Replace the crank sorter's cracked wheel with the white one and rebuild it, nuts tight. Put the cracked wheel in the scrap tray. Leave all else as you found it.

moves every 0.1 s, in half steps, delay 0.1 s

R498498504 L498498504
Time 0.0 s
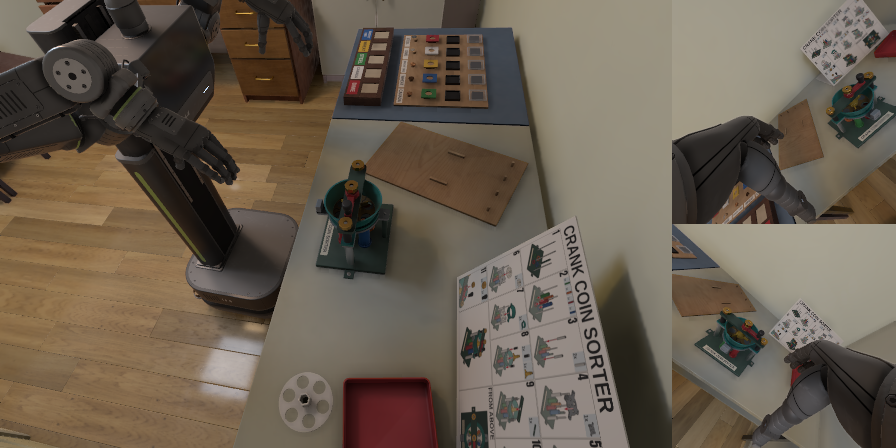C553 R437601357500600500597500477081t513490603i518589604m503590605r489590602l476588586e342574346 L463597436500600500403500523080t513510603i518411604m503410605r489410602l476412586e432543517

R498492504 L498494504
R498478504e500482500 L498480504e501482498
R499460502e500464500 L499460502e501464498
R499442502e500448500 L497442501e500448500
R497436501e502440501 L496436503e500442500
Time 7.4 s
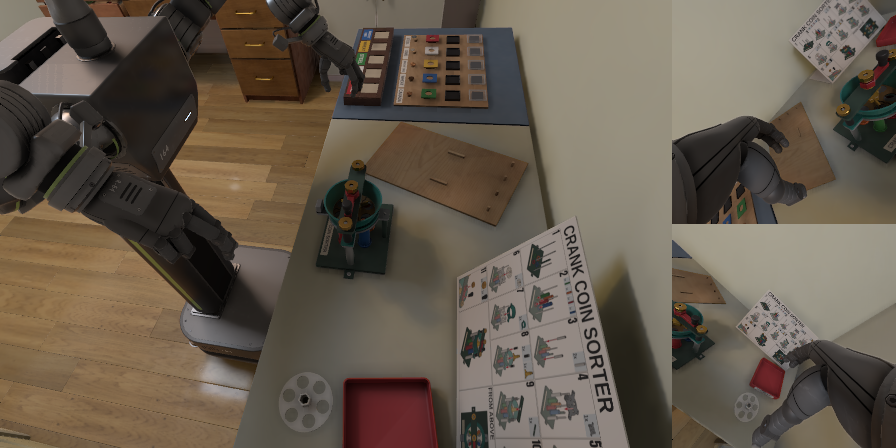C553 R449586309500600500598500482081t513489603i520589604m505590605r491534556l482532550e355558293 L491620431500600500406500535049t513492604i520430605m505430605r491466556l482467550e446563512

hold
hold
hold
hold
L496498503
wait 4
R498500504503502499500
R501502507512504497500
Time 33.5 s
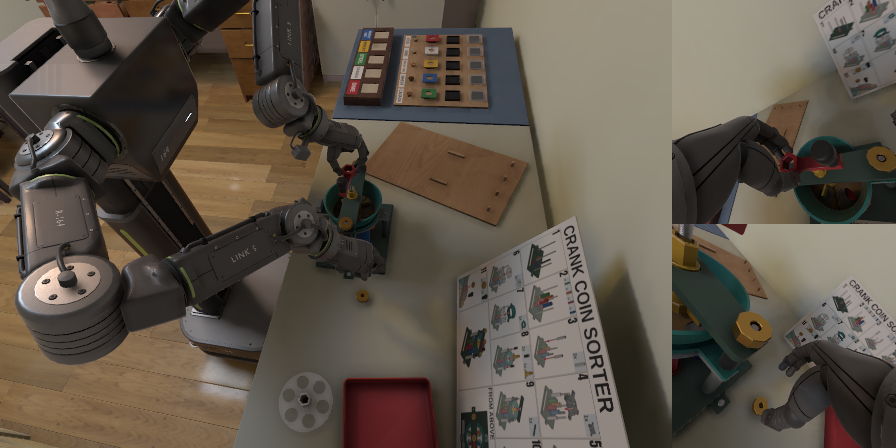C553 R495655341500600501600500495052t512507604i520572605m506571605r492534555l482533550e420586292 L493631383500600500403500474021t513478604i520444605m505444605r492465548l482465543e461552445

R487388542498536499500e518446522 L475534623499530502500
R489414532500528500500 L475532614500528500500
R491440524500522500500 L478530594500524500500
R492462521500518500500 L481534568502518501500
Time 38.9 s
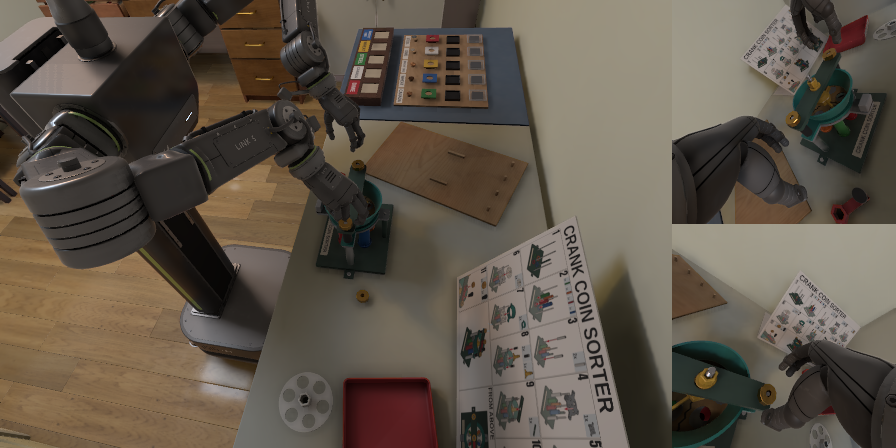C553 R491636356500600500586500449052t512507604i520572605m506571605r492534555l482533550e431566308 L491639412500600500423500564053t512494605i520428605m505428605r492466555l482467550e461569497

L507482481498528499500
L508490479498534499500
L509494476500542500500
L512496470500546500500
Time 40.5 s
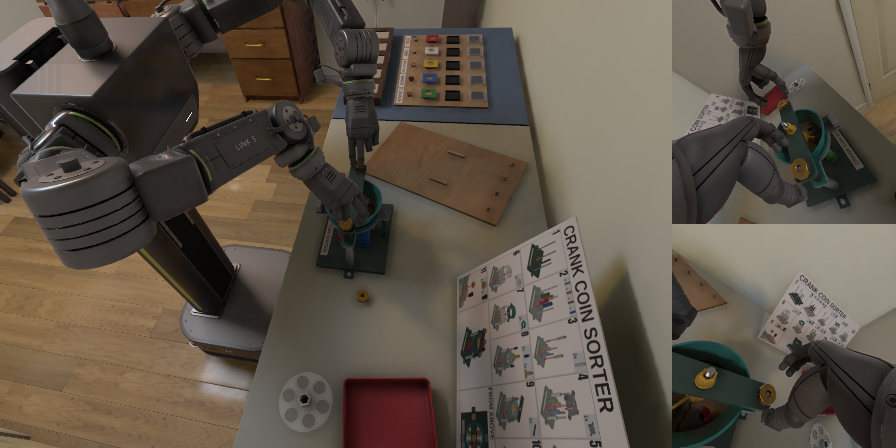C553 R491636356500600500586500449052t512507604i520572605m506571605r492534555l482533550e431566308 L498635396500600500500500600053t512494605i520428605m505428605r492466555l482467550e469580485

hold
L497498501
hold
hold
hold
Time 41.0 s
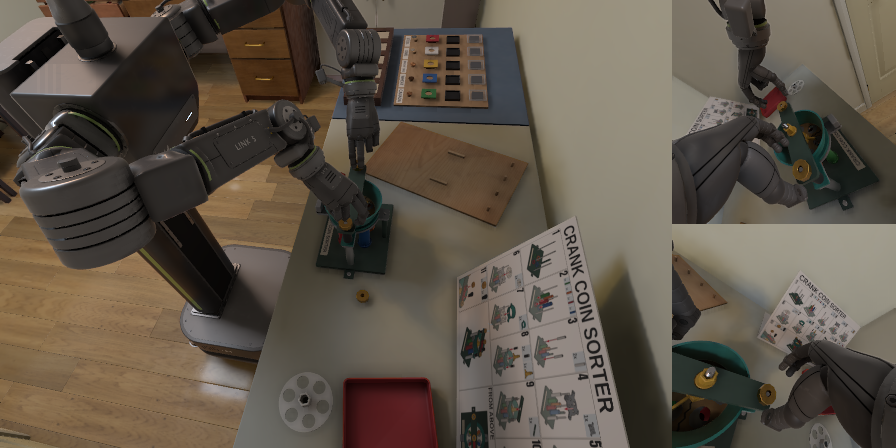C553 R491636356500600500586500449052t512507604i520572605m506571605r492534555l482533550e431566307 L498635396500600500501500600053t512494605i520428605m505428605r492466555l482467550e469580486

hold
hold
L496500498
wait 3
L497498501
hold
R497500501t500503500i500497500m500498500 L497500501t500497500i500503500m500503500
R497510501t500509500i500492500m500492500e505500504 L497510501t500492500i500509500m500508500
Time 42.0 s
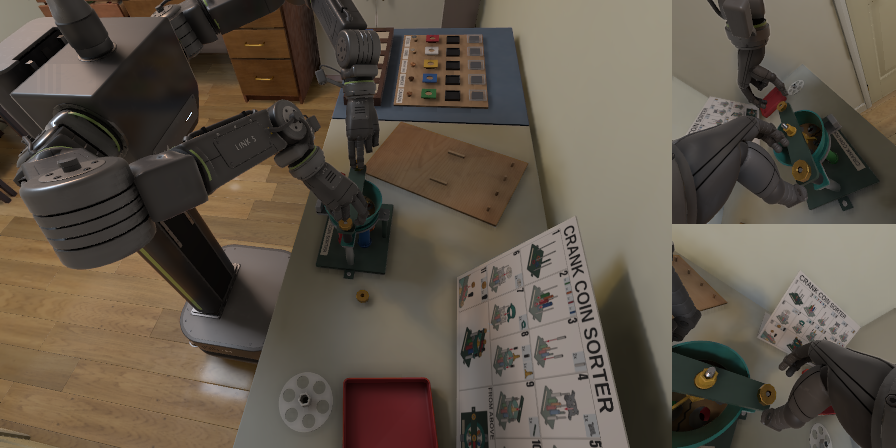C553 R491636356500600500586500449051t512507604i520571605m506571605r492534555l482533550e431566308 L498635396500600500501500600051t512493605i520429605m505429605r492466555l482467550e469580485

R496522500t500512500i500488500m500488500e508498511 L499522502t500488500i500512500m500512500
R497534501t500511500i500488500m500488500e511496514 L499532502t500489500i500512500m500512500
R498538499t500510500m500490500e514502513 L499538502501500498500t500489500
R498532499t501506499i499496499m500497499l500500499e513508510 L497534501t500497500i500505500m500505500
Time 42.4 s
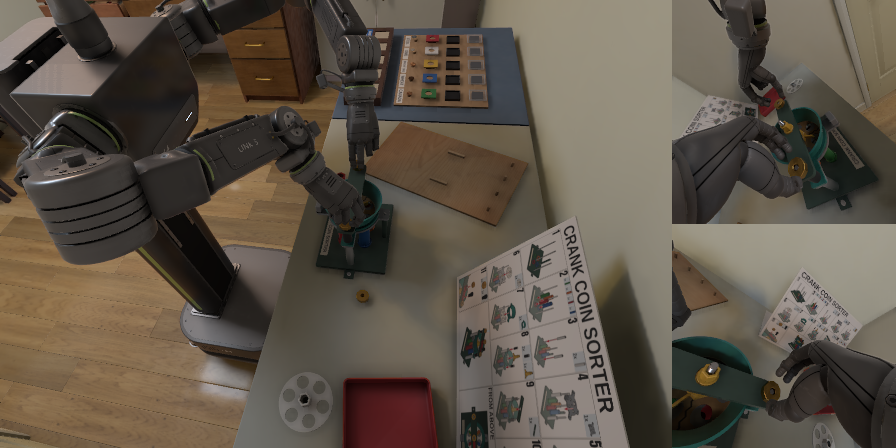C553 R491640356500600500586500449024t512521605i520557605m506557605r492534555l482533550e432566309 L498640396500600500501500600025t512480605i520443605m505443605r492466555l482467550e470582485

R498524499t500499500i500498500m500499500l501500500e509510504 L497524501t500496500i500503500m500503500
Rt500501500l501500500e506506505 Lt501497499m500502499
Rt500507499i500497500m500498501r500500499l500500499 Lt501492498i499505499m500504499r500500499l500500499
Rt501509498i499496499m500496499r500500498 Lt501489497i499506498m500505498r500500498l500500498
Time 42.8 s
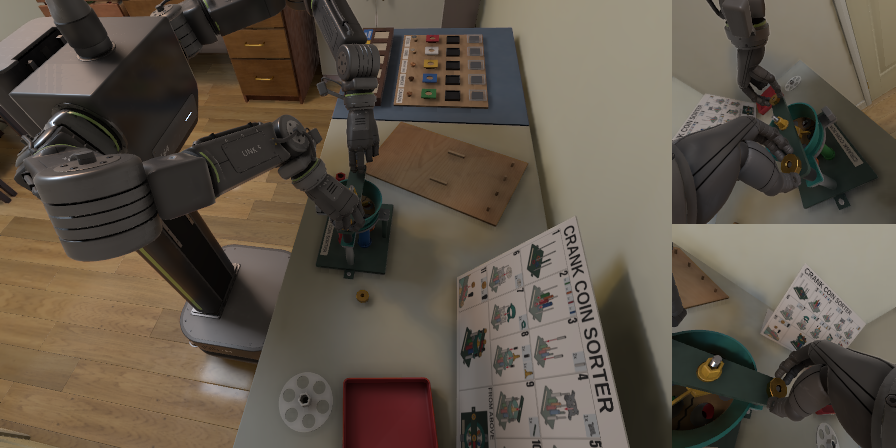C553 R491643356500600500586500449022t512522604i520556606m506557605r492534555l483533550e433567310 L498642396501600500501500600022t512478604i520444606m505444605r492466555l482467549e470583485

Rt501510498i499495499m500494499l500500498 Lt501488497i499507498m500506498r500500497
Rt501511497i499494498m500494498r500500498 Lt502488497l500500498
Rt501512497m499493498l500500498 Lt502487497i499508498m500506498r500500498
Rt502513496i499493498r499501498 Lt502486496m500507498
Rt502514496m500492497l500501499 Lt502484496i499509498r500499498l500500499
Rt502515496i499492498l500501499
R497500501500498500500t502516495m500492497r500501499 L497502501502496501500t503482495i498510497m500509497l500499499
R497500501500478500500t502518495i498491498m500491497r500501498l500500499 L497502501502476501500t503481494i498511497r499499499l500499499
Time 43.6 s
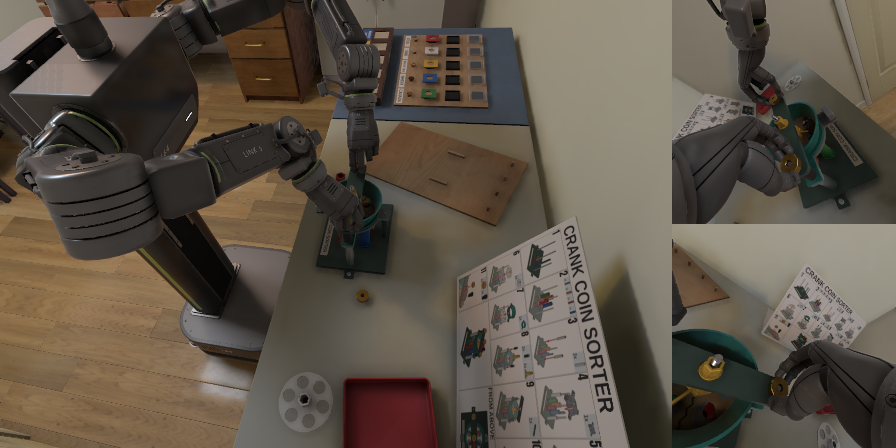C553 R491643356500600500586500449020t512523604i520555605m505556605r491534551l482534546e433567310 L498642396501600500501500600020t512477604i521444605m505445605r492465551l482467546e470583485

R497500501500454500500e477522465 L497504501502452501500t503480494r499499498l500499499
R497500501500426500500t502520493i498490497m500490496 L497504501500426500500t503479493i498512496m500510496l500500498
R497500501500406500500t502521493r500500499l500500499 L496504503500406500500r500499498l500500498e485418480
R497500501500390500500t502522492i499489496m500489495e443530438 L496504503500392500500i498511497m499509497e490434473
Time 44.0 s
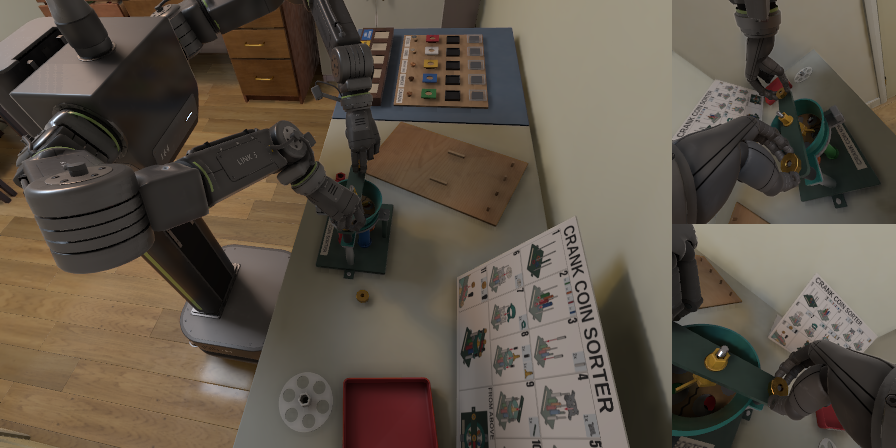C553 R491643356500600500596500472020t513523604i520556605m505556605r491535550l482534545e428569303 L498643396500600501475499597020t512477604i520445605m506445605r491464549l482466544e469574484

R497502501500382500500i499488496m499488495r500501498l500501499e446538441 L496502503498384499500l500499499
R497500501501388498500t503523491i498487496l501501499 L498502504496388498500r500500499
R497500501502402496500 L499502502497402496500
R499500502502432496500t503525491i497486496m500486495r500500499l500500499 L499502502497430496500t504481494
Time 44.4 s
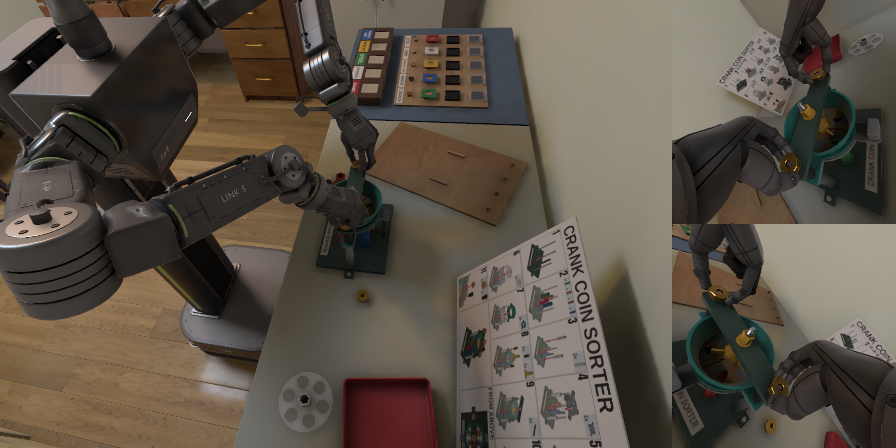C553 R490643356499600499595502531019t513524604i520556605m504556604r491536548l482535544e421573296 L498643396499600501426499567020t512477604i520444606m505445605r491464547l481465543e468569479

hold
Lt503481494
Rt501522492i499488496m501489496 Lt503482494m500508497
Rt501520493i499490496m501490496 Li499511497
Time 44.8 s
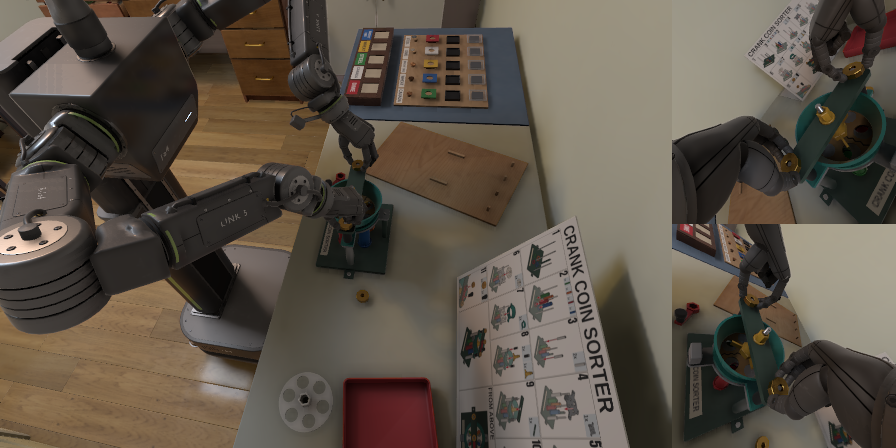C553 R491643356500600500586500551019t513523604i519555605m504555605r492536547l481535543e420574295 L498642396501600500412501548020t513477604i520444606m505445605r491464547l481465543e469569477

R499500502500498500500t500518494i499491497m501491497
Rt500516495i499492498m501492497
Rt501517495i499491498
Rt501518494m500491496
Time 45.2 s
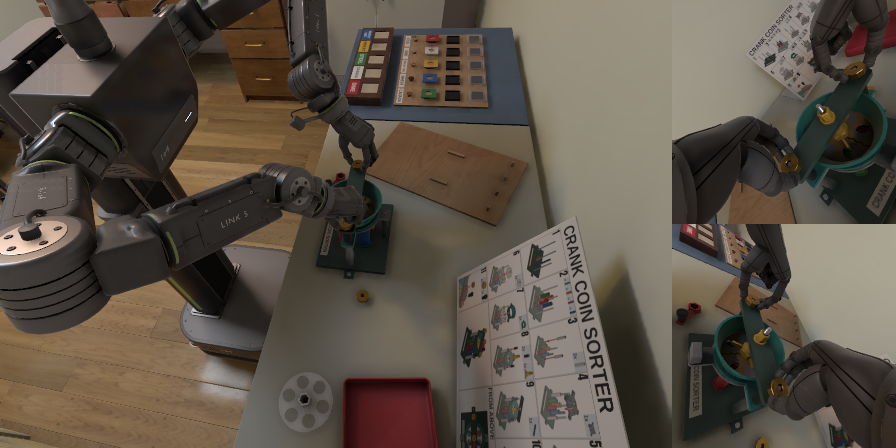C553 R491643356500600500585500552020t513523604i520555605m505555605r492536547l481535543e420574295 L498642396501600500412501548020t513477604i520444605m505446605r491464547l481465543e469569477

Rt501516495i499492498m500492497 Lt502485496i498509497m500506498
Rt500507498i499497499m500497499 L499502502t501493499i499504499m500503499
R498500504t500499500i500501500m500501500 Lt500501500i500499500m500499500
Rt500499500i500501500m500501500 Lt500501500
Rt500499500i500502500m500502500 L499502502t500501500i500498500m500498500
R499500502t500498500i500502500m500502500 Lt500502500i500498500m500498500
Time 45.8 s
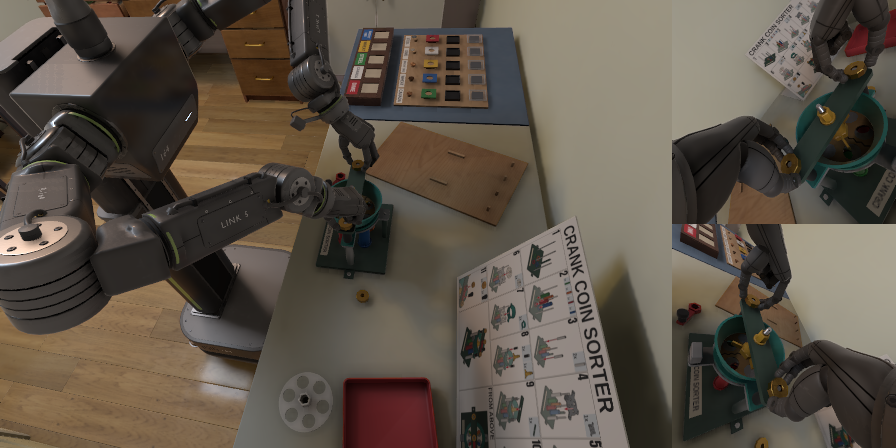C553 R491643356500600500585500552024t512521604i520557605m505557605r492536547l481535543e420574295 L498643396500600500412500548023t512480605i520443606m505444605r491464547l481465543e469569477

R499500502t500496500i500505500m500504500 Lt500504500i500495500m500495500
R505500504t500490500i500510500m500509500r500499504l500499503 L503500499t500510500i500490500m500490500r500501504l500500502
R510500507t500486500i500514500m500514500r500499503 L510500493t500513500i500486500m500486500r500501503l501502504
R529500505t500488500i500512500m500513500r500498503l501498503 L515500476t500512500i500488500m500487500r500502505l501502505
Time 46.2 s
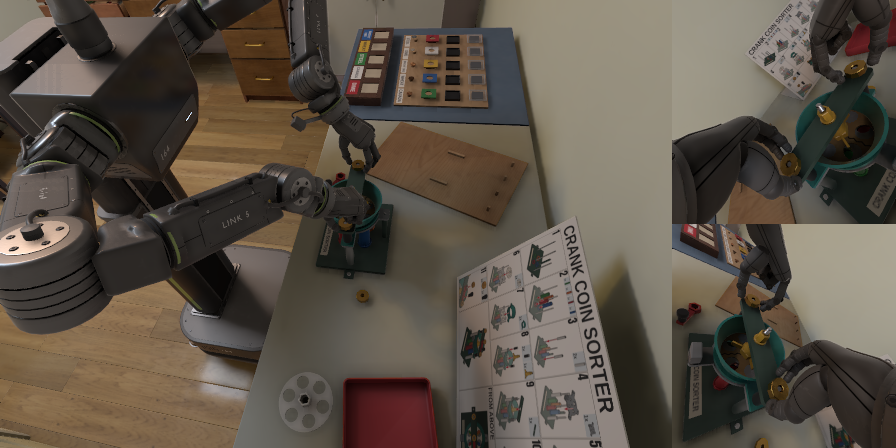C553 R491643356500600500585500552038t512514604i520565605m505564605r492535549l481534545e421574295 L499643395500600500412500548038t512487605i520435606m505436605r492465549l481465544e469569476

R548500501r500499504l501498503 L522500457500498500500r500501504l500501503e509502451
R559500506m500503500l501499502 L532500451m501496500r500501504l500500502e510504445
R558500518r500501503 L543500456r500500502e510508450
R541498535r500500502l500500501 L550498479t501498500r500500502l500500501e507512475
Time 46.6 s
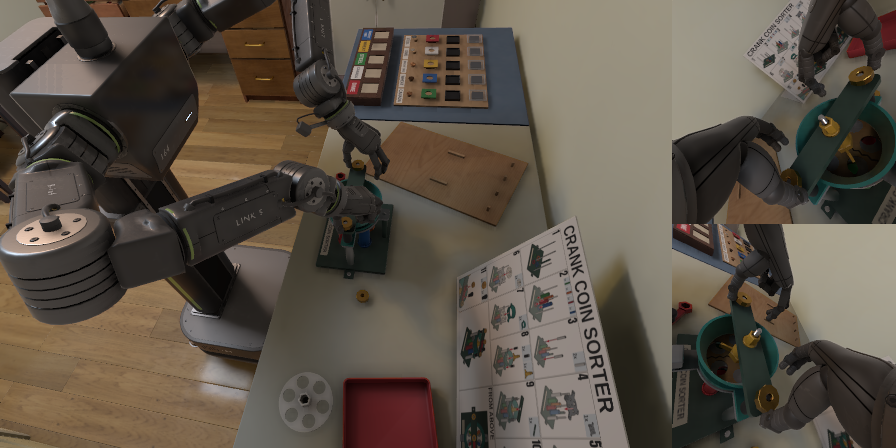C553 R498644357500600500585500552061t512501604i520574605m505575605r492534554l482532548e426575299 L502643390500600501412500547061t512500604i520426606m505426605r492466554l482467548e471570469

R524498549t502505501 L551498504t499494500r500500501e505512494
R499498550 L539498529l500500501e500508518
R474498545t506505501l500501501 L519500549t495496500e496502533
R453498524500500500500t509503501 L492498551l501501501
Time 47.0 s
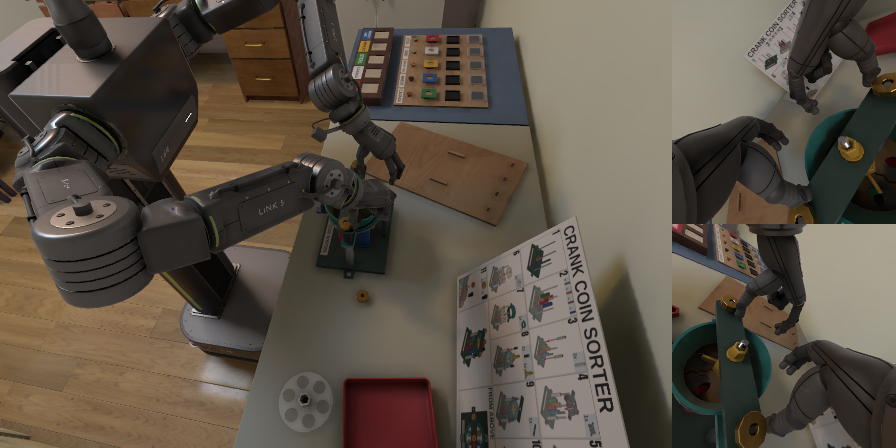C553 R503643362500600500585500552056t507506604i520574605m505575605r492534555l482532549e430574303 L510643389500600501412500547056t516494604i520426606m506425605r492466555l482467549e471571470

R445498501t509499500 L468498545t496501500
R455498474t506496500 L452498522500498500500t497503500
R472500456t502494499e469502472 L450500499t499505500
R499500455t498496500e482504483 L461500475t501506500
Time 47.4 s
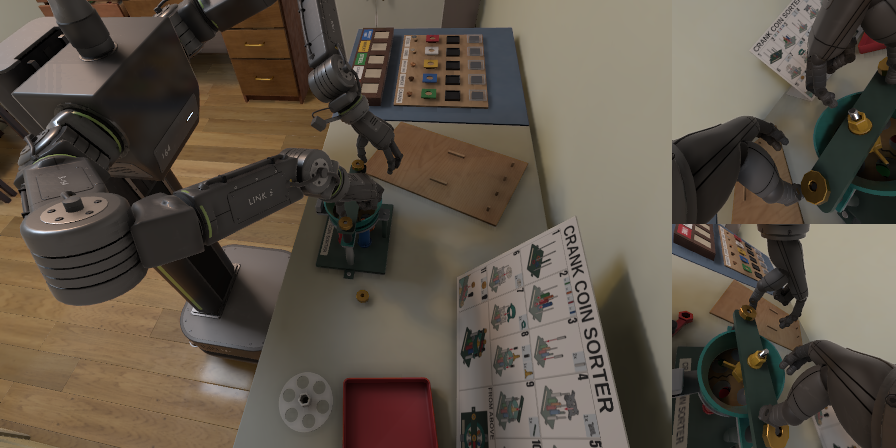C553 R495643363500600500585500552054t518507605i520574605m505575605r492534555l482533550e426574299 L506643395500600500411500546054t509492604i520425606m506425605r492466556l482467550e470570475

R524500463t496496500e499504497 L480500458t504505500
R542500482t493498500e518506513 L504500453t506502500
R549500503t492502500e534506527 L528500460t507499500
R541500526t493507500e537502530 L543498478t505495501
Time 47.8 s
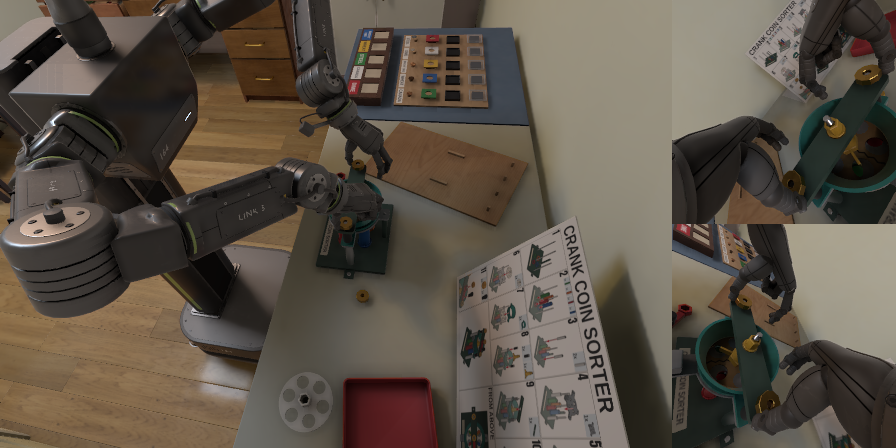C553 R498643357500600500585500552066t516496604i520574605m505575605r492534555l482533550e426574299 L503643390500600501411500546064t512502604i520425606m506425605r492466556l482467550e471570469

R527498546t497509500e534496531 L551498504t501494500
R500498551t501509500e522492524 L539498529498498499500t499494500
R474496547t504507501e507488512 L517498548t496495500
R452496526t505504501e491490496 L490496550t494498500
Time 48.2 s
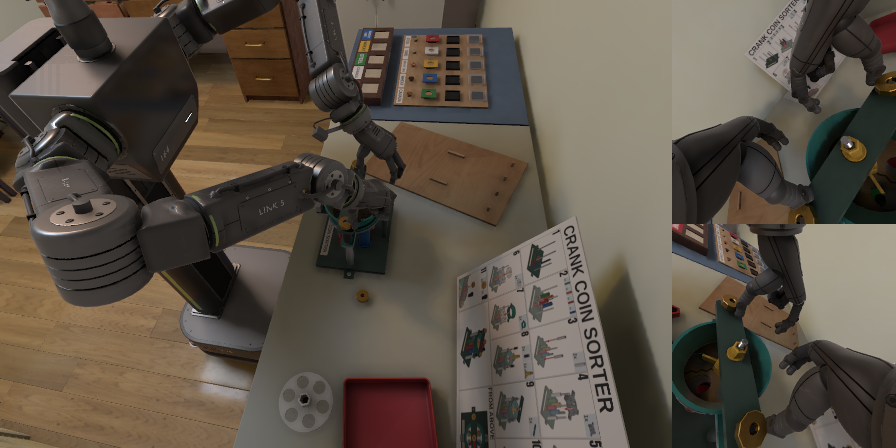C553 R502643362499600500585500553056t507506603i520574605m505575605r492534555l482533550e430573303 L510643389500600500411499546056t518495604i520425606m506425605r492466556l482467550e471571470

R446496501501498498500t506500501e474494479 L465496541t494501500
R456498475t506496500 L453498520t496504500
R471500458t504492500 L448498498t498506500
R498500453t500490500 L460500472t500506500
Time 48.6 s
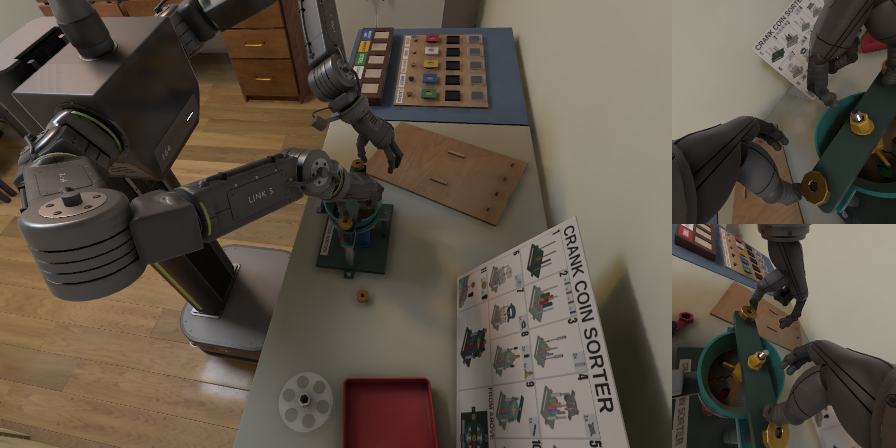C553 R496643363500600500585500553050t516512604i520574605m505575605r492534555l482533550e426573300 L506643396500600500411500545054t510492604i520425606m506425605r492466556l482467550e470570475

R524500458t496491500 L478500457500498500500t503505500
R541500477t493494500 L505500452
R550500501t491499500 L530498459t506499501e508504455
R540500528t492504500 L545498479t505496501
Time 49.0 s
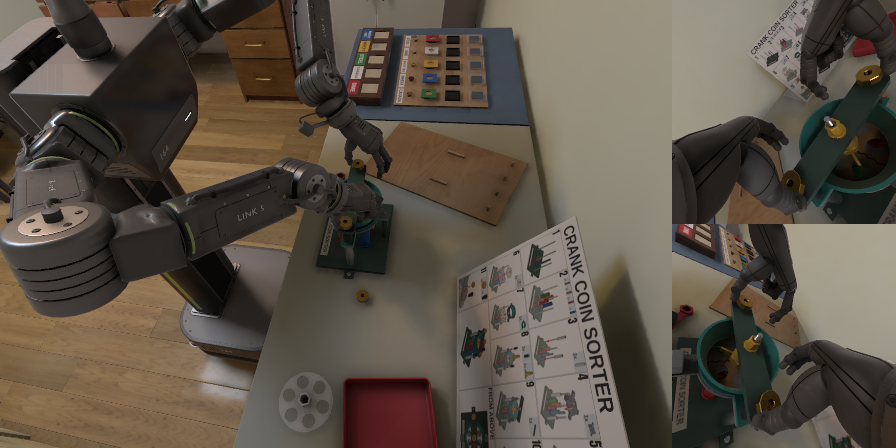C553 R498643357500600501585500553066t516496604i520574605m505575605r492534555l482533550e426574299 L503643390500600500411500545064t511502604i520425606m506425605r492466556l482467550e471571469

R526498548t495507500 L551498504t502494501
R500496553t500508500 L537498530t499493501
R474496547t504507501e510484516 L517498548t496495500
R455496525t507505501 L490496550t494497500
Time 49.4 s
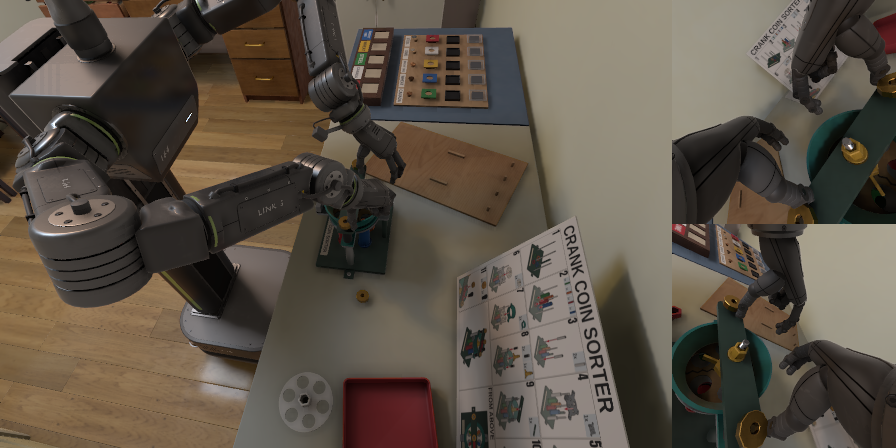C553 R502643362500600501584500554058t503504603i520574605m505575605r492534555l482533550e430573303 L510643389500600500410500544057t518495605i520425606m506425605r492466556l482467550e471571470

R446498501t510500501 L467496542500498500500t494501499
R456498475500500500500t509496501 L453496520
R472500456t506492501e468524465 L449498496t499506499
R498500453t501491500e480530473 L461500471t500505500e503494475
